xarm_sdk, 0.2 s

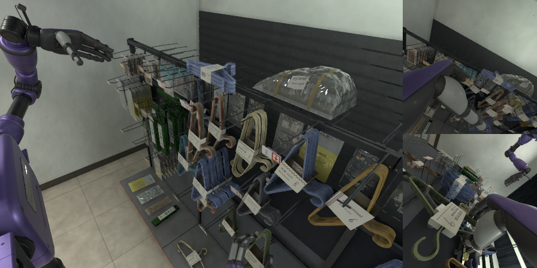R 780 -610 1317, 99 13 2, -13 97 18, 65, tips 27 44 217, 36 136 219, 7 135 219, -21 135 213, -48 134 191. L 559 355 1943, 44 -76 -48, -86 -51 2, 168, tips 26 19 216, 37 -182 218, 7 -183 219, -22 -184 213, -49 -181 180. Camera 294 -831 2247, 50 65 -57, 79 -61 0
right.set_servo_cartesian([780.2, -609.7, 1316.9, 83.1, 79.6, 90.7])
right.set_gripper_position(330)
right.move_thumb(26.6, 44.1, 217.1)
right.move_index(36.5, 135.8, 219.5)
right.move_middle(7.0, 135.2, 218.9)
right.move_ring(-21.3, 135.2, 212.7)
right.move_little(-48.2, 134.3, 190.9)
left.set_servo_cartesian([559.1, 354.5, 1943.1, 177.6, -61.3, -57.0])
left.set_gripper_position(850)
left.move_thumb(26.3, 18.5, 216.2)
left.move_index(36.9, -182.3, 218.3)
left.move_middle(7.0, -182.9, 219.3)
left.move_ring(-21.9, -184.0, 212.7)
left.move_little(-49.1, -180.7, 180.0)

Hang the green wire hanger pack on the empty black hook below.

right.set_servo_cartesian([807.6, -614.9, 1317.8, 83.6, 79.6, 89.8])
right.set_gripper_position(256)
right.move_thumb(25.6, 72.9, 209.8)
right.move_index(36.8, 122.4, 217.1)
right.move_middle(7.4, 123.9, 216.7)
right.move_ring(-21.4, 132.2, 212.0)
right.move_little(-48.2, 134.1, 190.9)
left.set_servo_cartesian([559.8, 356.1, 1942.6, 177.5, -61.3, -57.0])
